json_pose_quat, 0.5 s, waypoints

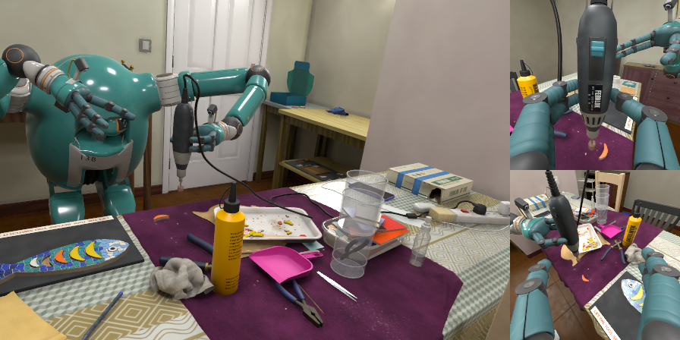R 509 -56 260, 57 69 -45, 77 -64 0, 126, tips 0 -75 146, 12 75 147, -12 74 147. L 537 101 210, 49 -87 0, -87 -49 0, 39, tips 0 28 145, 12 -29 147, -12 -28 146. Base. Camera 1338 -272 450, -76 57 -32, 57 82 11
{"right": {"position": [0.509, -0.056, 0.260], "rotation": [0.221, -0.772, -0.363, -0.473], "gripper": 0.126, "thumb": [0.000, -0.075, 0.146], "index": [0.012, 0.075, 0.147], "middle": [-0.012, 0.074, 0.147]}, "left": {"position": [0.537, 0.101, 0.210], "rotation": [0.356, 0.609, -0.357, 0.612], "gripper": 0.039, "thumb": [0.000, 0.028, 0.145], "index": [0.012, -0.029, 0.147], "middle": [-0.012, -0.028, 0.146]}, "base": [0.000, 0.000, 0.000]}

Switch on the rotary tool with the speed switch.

{"right": {"position": [0.515, 0.009, 0.280], "rotation": [0.187, -0.794, -0.301, -0.493], "index": [0.012, 0.074, 0.147], "middle": [-0.012, 0.073, 0.147]}, "left": {"position": [0.537, 0.101, 0.211], "rotation": [0.356, 0.608, -0.358, 0.613], "gripper": 0.025, "thumb": [0.000, -0.004, 0.131], "index": [0.012, -0.001, 0.138], "middle": [-0.012, -0.002, 0.137]}}
